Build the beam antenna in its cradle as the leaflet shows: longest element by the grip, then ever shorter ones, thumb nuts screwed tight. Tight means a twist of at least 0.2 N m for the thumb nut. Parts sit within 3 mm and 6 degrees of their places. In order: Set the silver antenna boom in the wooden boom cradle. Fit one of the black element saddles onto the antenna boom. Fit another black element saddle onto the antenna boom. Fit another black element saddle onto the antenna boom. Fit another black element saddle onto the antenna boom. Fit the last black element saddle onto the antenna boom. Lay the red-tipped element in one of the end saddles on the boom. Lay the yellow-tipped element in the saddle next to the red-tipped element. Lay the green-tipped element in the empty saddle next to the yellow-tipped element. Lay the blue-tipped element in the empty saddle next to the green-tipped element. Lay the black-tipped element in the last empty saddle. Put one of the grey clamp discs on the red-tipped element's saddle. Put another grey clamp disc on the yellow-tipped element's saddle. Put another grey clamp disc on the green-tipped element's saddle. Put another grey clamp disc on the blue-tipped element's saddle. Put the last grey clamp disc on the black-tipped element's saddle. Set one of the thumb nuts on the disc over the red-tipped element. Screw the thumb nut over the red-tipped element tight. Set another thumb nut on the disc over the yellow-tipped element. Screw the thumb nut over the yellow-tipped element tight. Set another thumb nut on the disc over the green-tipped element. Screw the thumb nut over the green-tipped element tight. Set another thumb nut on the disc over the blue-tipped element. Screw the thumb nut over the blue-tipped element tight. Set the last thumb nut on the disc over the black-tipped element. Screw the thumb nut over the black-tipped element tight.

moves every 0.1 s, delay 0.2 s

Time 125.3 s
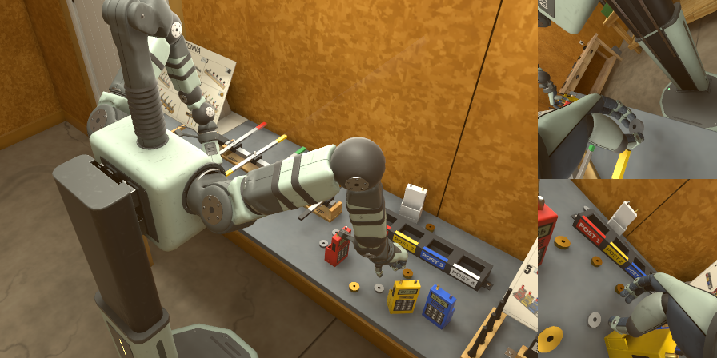C540 R570741442499600500587501549033t513517604i520562605m505562605r492534555e537628409 L452732536500600500462500593019t513476605i520444605m505446605r492465550e421617551

L504481534500464500500i500502500m501500501r500501502
L507494538500463500500t500499500
R500500500 L509500540500462500500t500498500r500500501
L510502540500463500500m500500499r500500501
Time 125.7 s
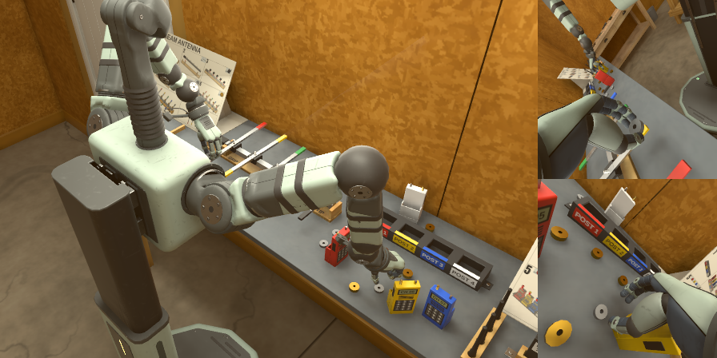C540 R569743441499600500589501545033t513517604i520562605m505562605r492534555e537629408 L452720548500600500422500562019t513476604i520444606m505445605r492466552e406611550

L513506542500464500500t500498500
L516510543501466500500i499501500r500500501
L517514543501470500500
L518516541500474500500
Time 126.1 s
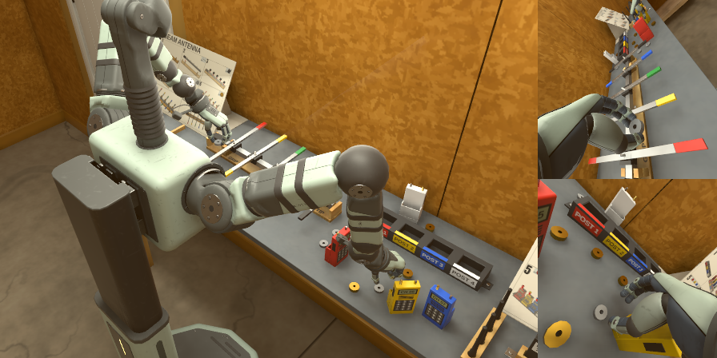C540 R569743441499600500589501546033t513517604i520562605m505562605r492534555e537629408 L459722569500600500400500504020t513477605i520444606m506445605r492466553e405615553

L515513532500480500500
R499499500 L510509521501486500500
L505504510501493500500
L500501502r500500501
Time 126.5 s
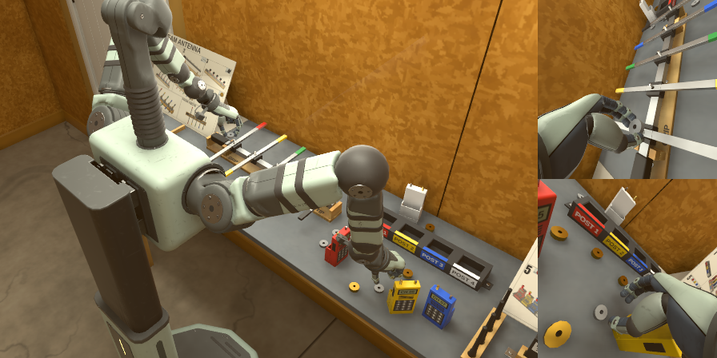C540 R569743442499600500589501546033t513517604i520562605m505562605r492534555e537629408 L466728583500600499403500474020t513477605i520444606m506445605r492466554e412621558

hold
hold
hold
hold
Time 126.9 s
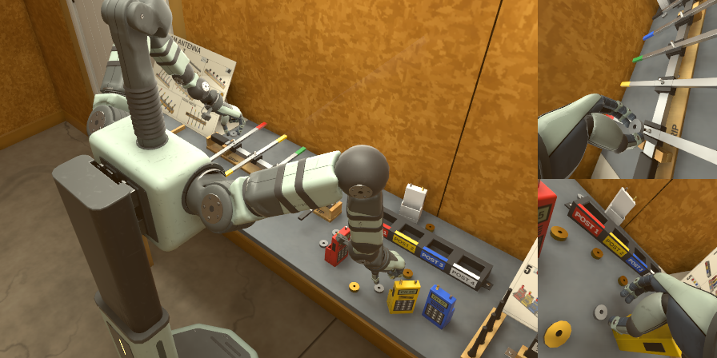C540 R569743441499600500589501546033t513517604i520562605m505562605r492534555e537629408 L467728585500600500404500471020t513477605i520444606m506445605r492466555e412621558

L499501500499500499500
L498502500498500498500
L498503500497500497500
L498504500497500497500
L499506500
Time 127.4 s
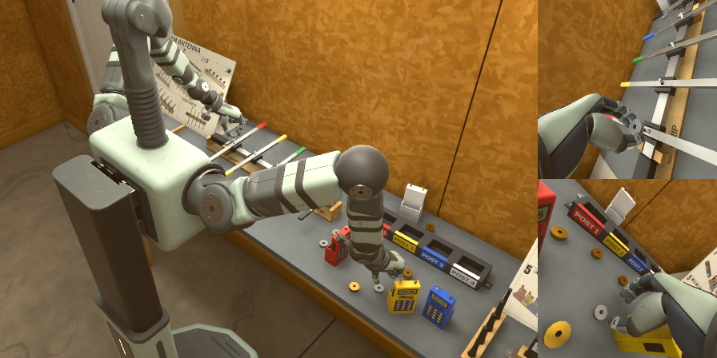C540 R569743441499600500589501546033t513517604i520562605m505562605r492534555e537629408 L467729585502600497404501471020t513477605i520444606m506445605r492466555e411623559

L499508500
L499508500
L499506499
L499505499
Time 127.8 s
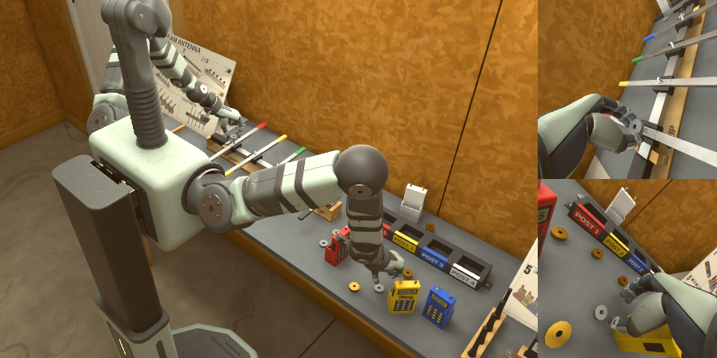C540 R569743441499600500589501546033t513517604i520562605m505562605r492534555e537629408 L467732585504600495404502471020t513477605i520444606m506445605r492466555e411626562

L499506499
L499507500
L499507500
L499504500
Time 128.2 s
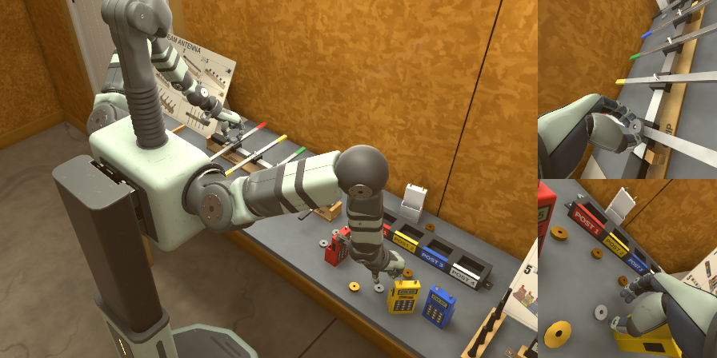C540 R569743441499600500589501546033t513517604i520562605m505562605r492534555e537629408 L467735585504600495404502471020t513477605i520444606m506445605r492466555e412628563

hold
hold
R497510500500500499500 Lt500499500i500501500
R495520501 Lt500499500i500501500
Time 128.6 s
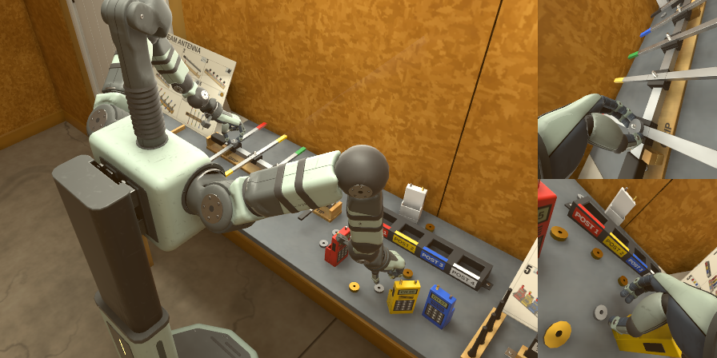C540 R569743441499600500589501546033t513517604i520562605m505562605r492534555e537629408 L467737585504600496404503471020t513477605i520444606m505445605r492466555e412629563

R496521501 L499499499t500501500i500499500
R498518501 Lt500501500m500499500
R499514500 Lt500502500i500498500m500498500
R498509499t500501500i500499500m500499500 L499498500i500498500
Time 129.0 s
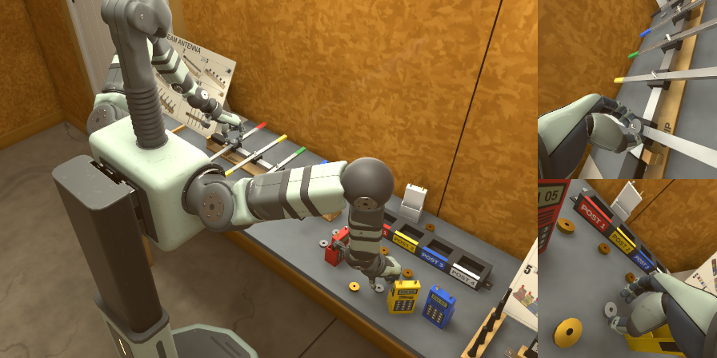C540 R568751442500600500589500546033t513517604i520562605m505562605r492534555e542638407 L467737585504600495404502471021t513477605i520443606m506445605r492466555e412629563

R498505500t500504500i500496500m500496500 L499490500t500505500i500495500m500495500
R499502500m500496500 L497482502500501500500t500506499i500495499m500494500
Ri500496500m500496500 L492482510501506500500
Rt501504500i500496500m500496500 L486485519501512501500m500497501
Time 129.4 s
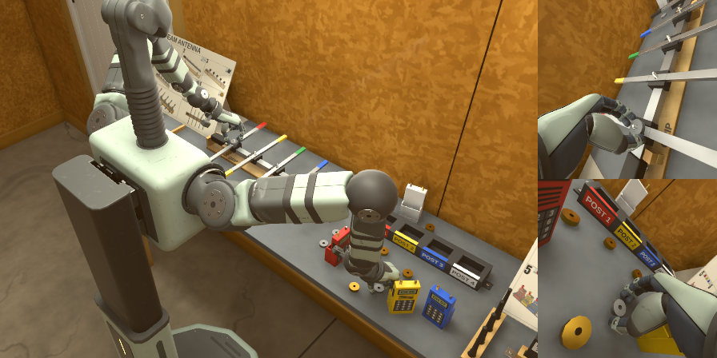C540 R567754442500600500589500546030t512517604i520560605m505560605r492534555e543640406 L466734585504600495404502471028t513481605i520439606m506442605r492466555e411626562

Rt501505500 L479489528501518501500t500501500r500500501
L475491533502521501500
Ri500499500 L474491533502522501500
Rt501502500i500501500 L477491530502520501500
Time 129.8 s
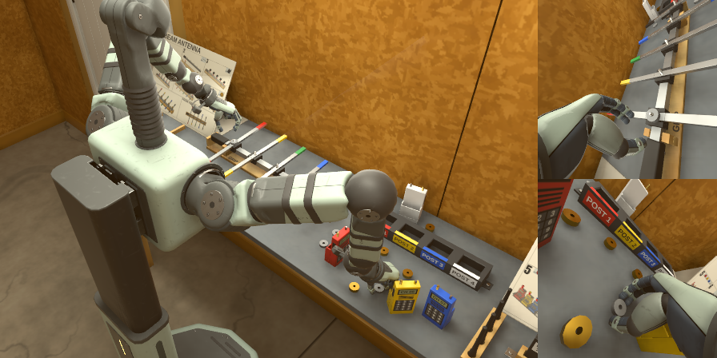C540 R567754442500600500589500546025t512518605i520556605m505555605r492534555e543640406 L458727597502600497400501496035t513484604i520437605m506437605r492466555e405628564

Rt502509498i500497499m500497499r500500499 L481493523502516501500m500499500
Rt502517496i499493498m500493498r500500497 L487495515502511501500
Rt503524493i499490497m499490496 L493497508
Rt502519495m499492497 L498499501500501500500
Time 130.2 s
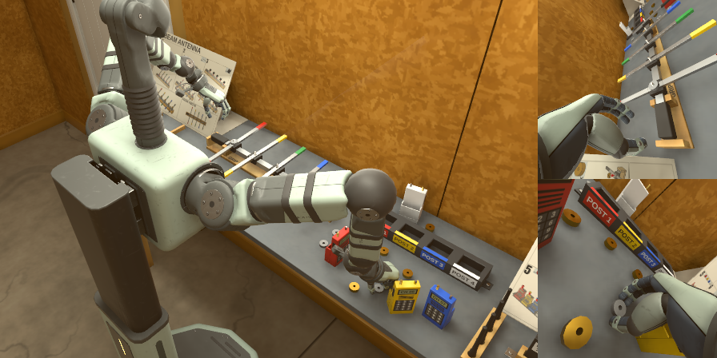C540 R567754442500600499589500546022t512519604i520554605m505553604r492534555e543640406 L450724607500600500402500520035t513484604i520437605m506437606r492466556e401634567

Rt502518495i499493498r500500498
Rt502515496i499494499r500500498 L501499499
Rt501513497i499495499m500494498r500500498
R500500499t501509498i499497499m500496499r500500498
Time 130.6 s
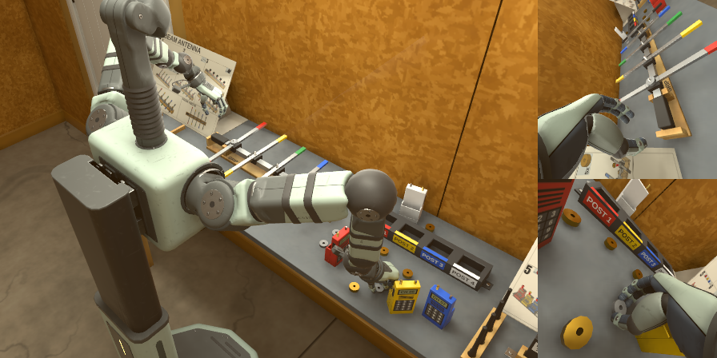C540 R567754442500600500589500546017t512523604i520552604m505552604r492534552e543640406 L448724608500600500402500522035t513484604i520437605m506436606r492466556e401634567

R499491501t500507498i499498499m500497499r500500498
R498479506501499499500t500504499i500499500m500498499r500500498
R496470519501497500500t500501500i500500501m501499500r500501499
R493466532500495500500i500499500r500501500e490470521
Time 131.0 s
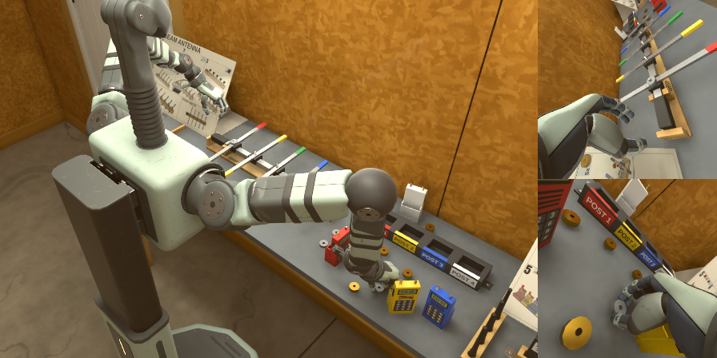C540 R568752443500600500589500546018t512522604i519553605m505553605r492534549e541636408 L449724609500600500402500522035t513484604i520437605m506436606r492466556e401634567

R493464539500494500500r500501501
R493463541500493500500t500504499i500497499m500496499r500500502
R493464541500493500500
R491466540500493500500
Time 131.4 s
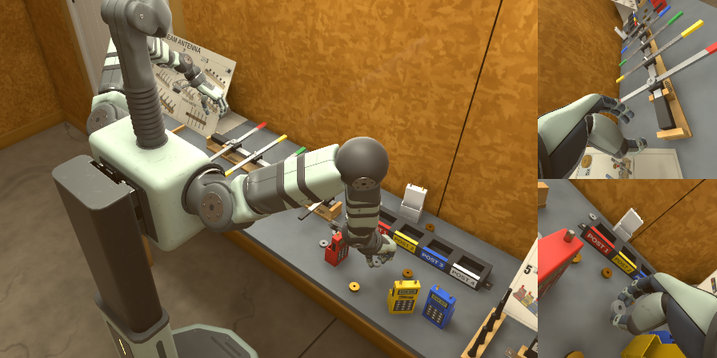C540 R565735460500600500584499554020t512521604i520553605m506553605r492535550e535622418 L449724609500600500402500522035t513484604i520437605m506436606r492466556e401634567

R486472542500490500500i500499500m500498499
R480479544500486500500
R475488544500483500500
R471494544500482500500t500504500
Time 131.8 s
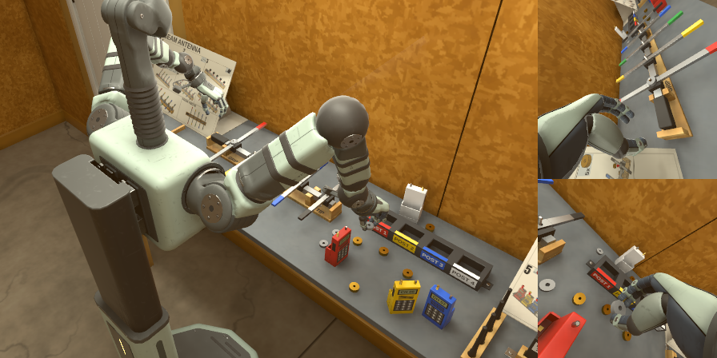C540 R560724476500600500577500564019t512521604i520553605m506553605r492535550e528613430 L449724609500600500402500522035t513484604i520437605m506436606r492466556e401634567

R469498543500481500500
R468499543501480500500
R467498544501480500500r500500501
R468498543500481500500t500503500
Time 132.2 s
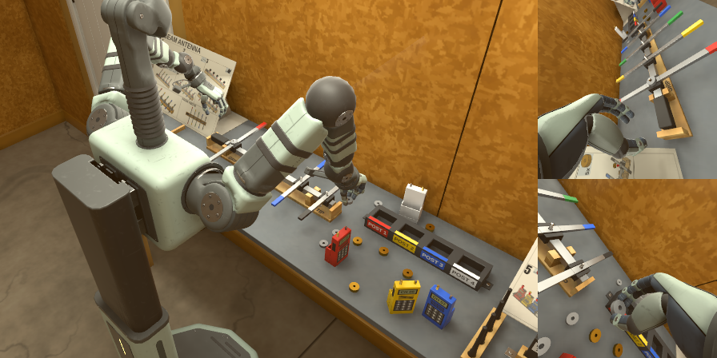C540 R548721496501600500555500583020t512521605i520553605m506553605r492535550e525612442 L449724609500600500402500522035t513484604i520437605m506436606r492466556e401634567

R468498542500481500500t500502500i499500500m499499500r500500502
R468498543501480500500
R469498543501480500500r500499502
R469498542500481500500
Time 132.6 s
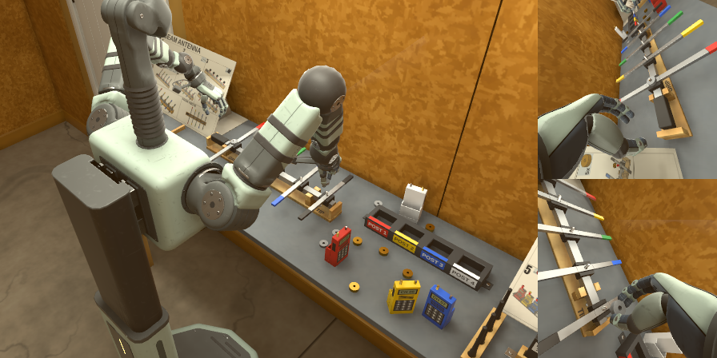C540 R534721516501600500528500596020t512520605i520553605m505553605r492535552e522614455 L449724609500600500402500522035t513484604i520437605m506436606r492466556e401634567

R468499542500482500500
R467500541501483500500r500500501
R465502539501487500500i501500500
R462505536500492501500
